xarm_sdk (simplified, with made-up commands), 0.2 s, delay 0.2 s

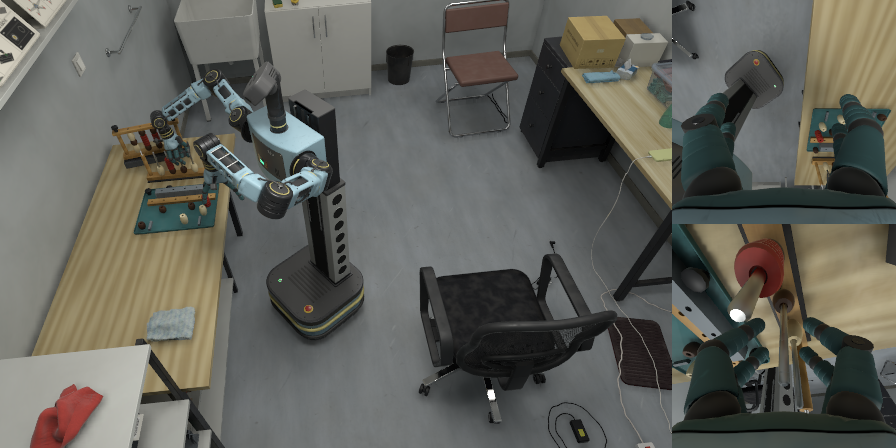R 267 -572 886, -13 16 -98, -79 -62 0, 39, tips 18 -27 131, 19 28 132, -19 26 131, -19 -26 131. L 349 36 1126, 0 0 -100, 81 -59 0, 112, tips 19 66 131, 19 -66 131, -19 -66 131, -19 66 131. Base. Camera 784 1250 2262, -41 -54 -74, -76 65 -5
right.set_servo_cartesian([266.5, -571.9, 886.4, 179.9, 11.8, -52.1])
right.set_gripper_position(293)
right.move_thumb(18.4, -27.1, 131.4)
right.move_index(18.6, 27.6, 131.5)
right.move_middle(-18.6, 25.9, 130.7)
right.move_ring(-18.6, -25.9, 130.6)
left.set_servo_cartesian([349.0, 36.3, 1126.0, -180.0, 0.1, 54.0])
left.set_gripper_position(850)
left.move_thumb(18.5, 66.1, 131.0)
left.move_index(18.6, -66.1, 131.0)
left.move_middle(-18.6, -66.1, 131.0)
left.move_ring(-18.6, 66.1, 131.0)
base.move(0.0, 0.0, 0.0)

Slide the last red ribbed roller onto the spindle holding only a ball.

right.set_servo_cartesian([267.8, -553.6, 975.7, 180.1, 11.4, -50.3])
right.set_gripper_position(289)
right.move_thumb(18.4, -27.8, 131.4)
right.move_index(18.6, 27.7, 131.5)
right.move_middle(-18.6, 25.9, 130.8)
right.move_ring(-18.6, -26.9, 131.6)
left.set_servo_cartesian([348.6, 36.6, 1126.2, -180.0, 0.1, 54.0])
